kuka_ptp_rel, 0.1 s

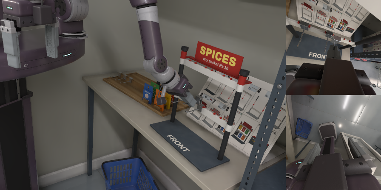R joints 0 -1 -5 140 0 46 0, 299 -187 418, 1 1 -100, 0 -100 -1, 94. L joints -2 38 44 80 65 -37 0, 554 294 201, 51 53 -67, 84 -46 28, 3. Torso joints 861. Base. Camera 767 -573 601, -40 82 -41, 88 47 10

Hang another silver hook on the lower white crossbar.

L: PTP_REL {A1 -0.85, A2 4.14, A3 -3.68, A4 -3.02, A5 3.90, A6 0.68, A7 -4.19}
L: GRIP(0.1)
